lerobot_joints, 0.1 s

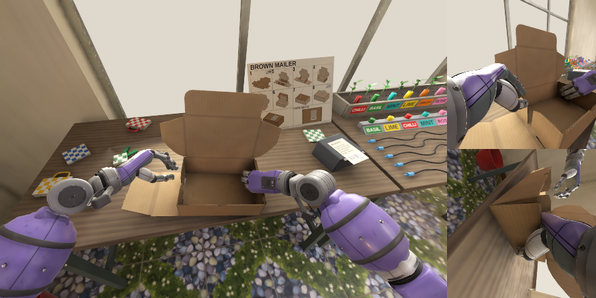R joints 36 36 -29 107 55 -45 -78, 510 -112 28, 69 2 -73, -1 100 1, 6, tips 14 39 122, 21 59 124, 4 60 124, -12 60 121. L joints 22 37 -3 116 74 -42 -2, 475 146 128, 21 -66 -72, -88 20 -43, 11, tips 15 -34 124, 21 -60 126, 4 -60 125, -12 -61 121. Torso joints 445. Base. Head -1 45. Camera 159 0 532, 71 -1 -70, -1 -100 0
{"right_j1.pos": 36.4, "right_j2.pos": 35.9, "right_j3.pos": -28.8, "right_j4.pos": 107.1, "right_j5.pos": 55.2, "right_j6.pos": -45.5, "right_j7.pos": -78.4, "right_grip.pos": 6, "right_thumb_x.pos": 14.0, "right_thumb_y.pos": 38.9, "right_thumb_z.pos": 122.1, "right_index_x.pos": 20.9, "right_index_y.pos": 59.4, "right_index_z.pos": 123.9, "right_middle_x.pos": 3.7, "right_middle_y.pos": 60.0, "right_middle_z.pos": 123.7, "right_ring_x.pos": -12.5, "right_ring_y.pos": 59.7, "right_ring_z.pos": 121.2, "left_j1.pos": 21.6, "left_j2.pos": 36.8, "left_j3.pos": -3.2, "left_j4.pos": 116.1, "left_j5.pos": 74.3, "left_j6.pos": -42.1, "left_j7.pos": -1.8, "left_grip.pos": 12, "left_thumb_x.pos": 15.0, "left_thumb_y.pos": -33.8, "left_thumb_z.pos": 124.3, "left_index_x.pos": 20.7, "left_index_y.pos": -60.0, "left_index_z.pos": 125.8, "left_middle_x.pos": 4.1, "left_middle_y.pos": -60.3, "left_middle_z.pos": 125.4, "left_ring_x.pos": -12.1, "left_ring_y.pos": -60.9, "left_ring_z.pos": 121.2, "t1.pos": 444.6, "forward.pos": 0.0, "left.pos": 0.0, "turn_left.pos": 0.0, "pan.pos": -0.6, "tilt.pos": 44.9}

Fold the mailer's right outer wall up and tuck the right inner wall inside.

{"right_j1.pos": 35.4, "right_j2.pos": 35.5, "right_j3.pos": -29.5, "right_j4.pos": 104.7, "right_j5.pos": 56.0, "right_j6.pos": -41.8, "right_j7.pos": -82.3, "right_grip.pos": 0, "right_thumb_x.pos": 16.7, "right_thumb_y.pos": 47.6, "right_thumb_z.pos": 118.7, "right_index_x.pos": 20.4, "right_index_y.pos": 55.3, "right_index_z.pos": 121.9, "right_middle_x.pos": 3.8, "right_middle_y.pos": 59.1, "right_middle_z.pos": 123.6, "right_ring_x.pos": -12.5, "right_ring_y.pos": 59.0, "right_ring_z.pos": 121.2, "left_j1.pos": 23.0, "left_j2.pos": 38.2, "left_j3.pos": -4.3, "left_j4.pos": 118.1, "left_j5.pos": 63.3, "left_j6.pos": -43.6, "left_j7.pos": 1.4, "left_grip.pos": 13, "left_thumb_x.pos": 14.9, "left_thumb_y.pos": -32.9, "left_thumb_z.pos": 124.2, "left_index_x.pos": 20.6, "left_index_y.pos": -59.7, "left_index_z.pos": 125.6, "left_middle_x.pos": 4.1, "left_middle_y.pos": -60.0, "left_middle_z.pos": 125.5, "left_ring_x.pos": -12.1, "left_ring_y.pos": -60.8, "left_ring_z.pos": 121.2, "t1.pos": 443.8, "forward.pos": 0.1, "left.pos": -0.1, "turn_left.pos": 0.0, "pan.pos": -0.6, "tilt.pos": 44.9}
